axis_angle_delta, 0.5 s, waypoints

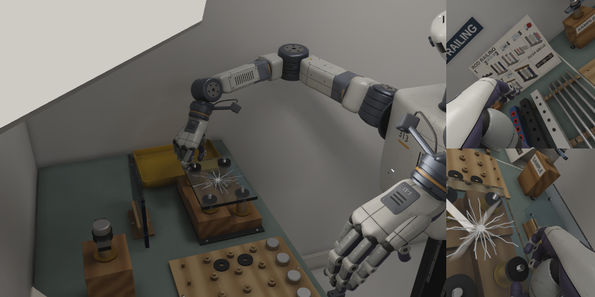R 552 -368 906, 0 0 -100, 69 72 0, 30, tips 15 16 107, 16 79 107, 6 43 74, -10 40 66, -21 39 59. L 460 306 1137, 0 0 -100, -100 0 0, 96, tips 15 12 123, 21 -106 124, 4 -106 125, -13 -107 122, -28 -104 102. Base. Camera 798 692 1596, -26 -83 -50, -96 30 0

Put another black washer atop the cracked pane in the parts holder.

right position: 0.0 0.0 -0.8; gripper: 2.0; thumb: 0.2 1.2 -0.1; index: 0.2 -1.2 0.0; middle: 0.0 0.0 -0.1; ring: 0.0 0.0 0.0; little: 0.0 0.0 0.0
left position: 0.0 0.0 0.0
base: 0.0 0.0 0.0
